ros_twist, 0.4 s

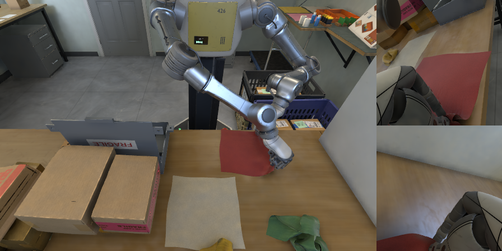R 640 254 34, 0 0 -100, 71 70 0, 0, tips 17 42 134, 18 58 135, 7 49 68, -11 46 60. L 461 237 35, 1 0 -100, -69 72 -1, 0, tips 18 -44 133, 18 -59 134, 7 -48 68, -11 -46 60. Base. Camera 1099 -71 682, -72 -3 -69, -3 100 -1

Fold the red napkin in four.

right_twist: {linear: {x: -0.011, y: 0.045, z: -0.003}, angular: {x: 0.00, y: 0.00, z: 0.00}}
right_gripper: {position: 0.001}
right_thumb: {thumb_x: 0.000, thumb_y: 0.000, thumb_z: 0.000}
right_index: {index_x: 0.000, index_y: 0.000, index_z: 0.000}
right_middle: {middle_x: 0.000, middle_y: 0.000, middle_z: 0.000}
right_ring: {ring_x: 0.000, ring_y: 0.000, ring_z: 0.000}
left_twist: {linear: {x: -0.016, y: 0.055, z: -0.002}, angular: {x: 0.00, y: 0.00, z: 0.00}}
left_gripper: {position: 0.000}
left_thumb: {thumb_x: 0.000, thumb_y: 0.000, thumb_z: 0.000}
left_index: {index_x: 0.000, index_y: 0.000, index_z: 0.000}
left_middle: {middle_x: 0.000, middle_y: 0.000, middle_z: 0.000}
left_ring: {ring_x: 0.000, ring_y: 0.000, ring_z: 0.000}
cmd_vel: {linear: {x: 0.000, y: 0.000}, angular: {z: 0.000}}
